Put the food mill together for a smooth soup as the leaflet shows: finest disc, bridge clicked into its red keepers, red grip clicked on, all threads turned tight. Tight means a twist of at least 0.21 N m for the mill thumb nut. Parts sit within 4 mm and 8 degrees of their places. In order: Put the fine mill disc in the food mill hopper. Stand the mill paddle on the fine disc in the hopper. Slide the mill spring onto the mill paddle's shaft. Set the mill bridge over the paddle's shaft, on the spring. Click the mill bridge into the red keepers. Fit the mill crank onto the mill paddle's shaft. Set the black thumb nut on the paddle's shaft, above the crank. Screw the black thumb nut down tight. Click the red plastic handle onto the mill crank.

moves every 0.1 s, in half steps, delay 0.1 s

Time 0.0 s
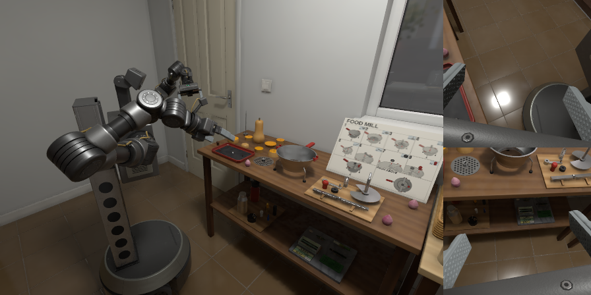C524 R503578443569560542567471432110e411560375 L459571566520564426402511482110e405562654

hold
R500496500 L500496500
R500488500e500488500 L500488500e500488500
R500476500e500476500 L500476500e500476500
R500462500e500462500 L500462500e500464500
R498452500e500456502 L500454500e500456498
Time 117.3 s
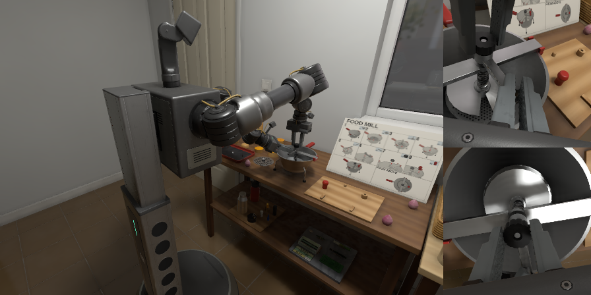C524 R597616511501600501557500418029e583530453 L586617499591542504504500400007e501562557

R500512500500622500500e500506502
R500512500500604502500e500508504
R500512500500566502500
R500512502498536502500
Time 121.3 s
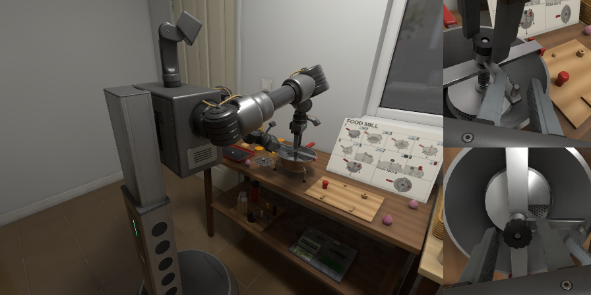C524 R598616511501600501444501417043e582529453 L587616499591542504504500400025e501561558

hold
R500474500 L476490498
R502450496498498498500 L452480499
R506442476496486494500 L433472520
R513458451493470490505 L431474549
R525494426493452484500 L447482586
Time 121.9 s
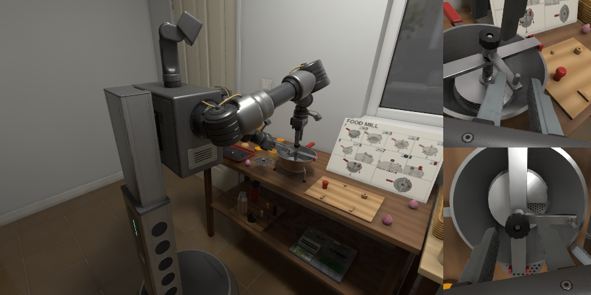C524 R598609510503600500447501415043e582524452 L579613500591542504504500400025e498561562

R533528414493440478500 L467494610
R536544411492434476500 L478498624
R535544418494432476500e529496422 L480498620
R529540426498432476500e532508412 L482496595
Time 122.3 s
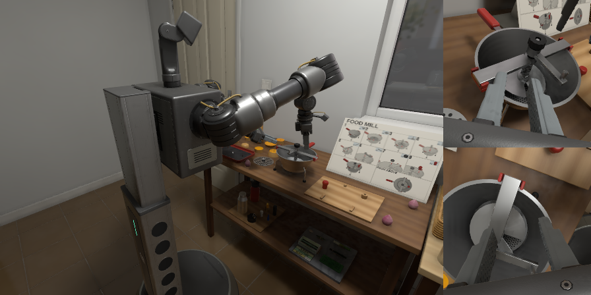C524 R604612493517599498483501401048e587520438 L570611520591542504504500400025e484554578

R527538426502432476500e539530393 L484498567
R529542426506434476500e542556377 L492498535
R533548424508434475500e535562361
R533556428511436479500e523568354
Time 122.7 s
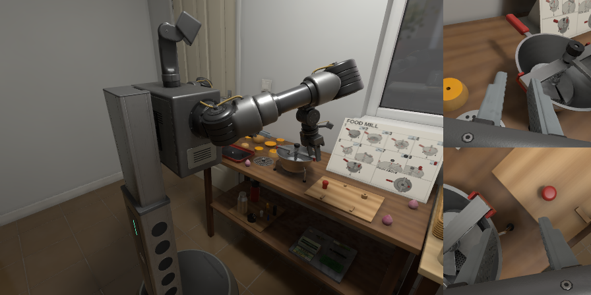C524 R610620479532594511530501405048e594525418 L567610535591541504504500400025e473552586

R530560434511442481500e510582347
R523558456509458485500e503582388
R517548477505472492500e498558432
R510530493504484496500
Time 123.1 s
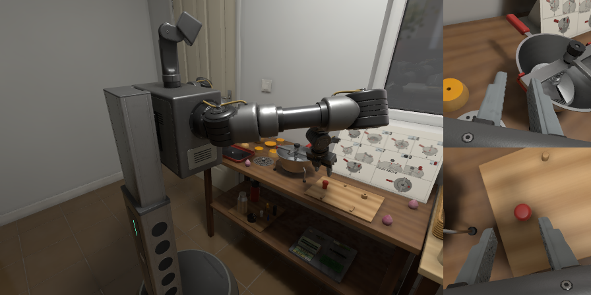C524 R616631466536588530564500423048e597541391 L568610535591542504504500400025e473552586

hold
L500500502
hold
hold
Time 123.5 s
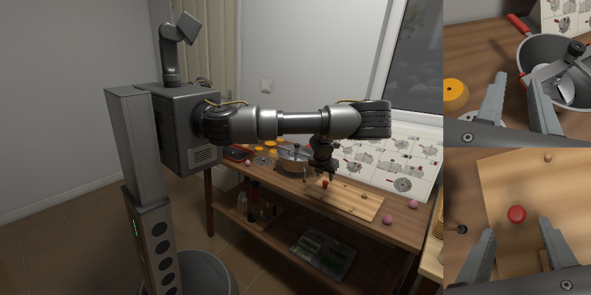C524 R617635465535587534569500428048e597544387 L568611535591542504504500400025e473552586

R509522509
R517544517
R519556521
R519550519
